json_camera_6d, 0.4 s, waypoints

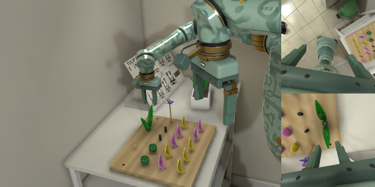R 43 38 1338, 11 88 47, -90 -12 42, 37. L 161 28 653, 10 88 47, -34 -41 85, 110. Base. Camera 817, -10 -88 -47
{"right": {"position": [0.043, 0.038, 1.338], "rotation": [-0.425, 0.468, -0.775, -0.899, -0.117, 0.423], "gripper": 0.037}, "left": {"position": [0.161, 0.028, 0.653], "rotation": [-0.935, 0.244, -0.256, -0.339, -0.412, 0.846], "gripper": 0.110}, "base": [0.000, 0.000, 0.000]}

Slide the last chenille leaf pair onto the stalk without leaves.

{"right": {"position": [0.051, 0.091, 1.363], "rotation": [-0.425, 0.460, -0.779, -0.900, -0.127, 0.417], "gripper": 0.037}, "left": {"position": [0.161, 0.028, 0.653], "rotation": [-0.935, 0.244, -0.256, -0.339, -0.412, 0.846], "gripper": 0.110}, "base": [0.000, 0.000, 0.000]}
